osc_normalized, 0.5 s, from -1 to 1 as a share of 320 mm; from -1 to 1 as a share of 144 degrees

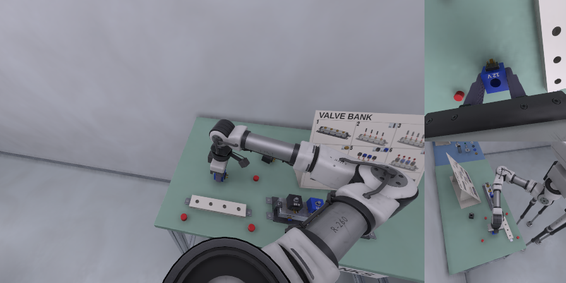R 623 56 38, 0 0 -100, -99 11 0, 38. Base. Camera 250 16 615, 68 13 -72, 19 -98 0

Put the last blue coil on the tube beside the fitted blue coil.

[-0.053, -0.349, 0.201, 0.000, 0.000, -0.190, 0.50, 0.000, 0.000, 0.000]
